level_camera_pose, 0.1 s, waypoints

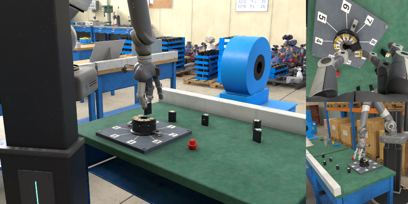R -29 376 1383, 4 100 8, 35 -9 93, 26, tips 0 -26 176, 30 96 176, 0 24 177, -30 96 176. Base. Camera 512, 0 26 96, 100 1 0
R493594596504600508535491593026t500500500i500500500m500500500r500500500 B500500500

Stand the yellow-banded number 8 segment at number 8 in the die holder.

R493594595504600508535491593012t500512496m500484494
